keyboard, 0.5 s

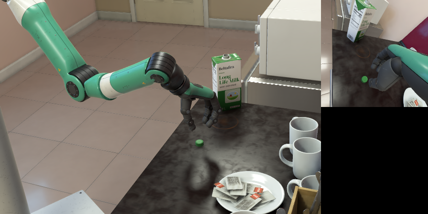R 53 810 1332, 0 100 0, 90 0 43, 33, tips 22 31 153, 33 84 155, 9 84 154. Camera 895, -4 49 87, 100 9 0

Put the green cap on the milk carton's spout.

> a1 f17 s1 e1 z2
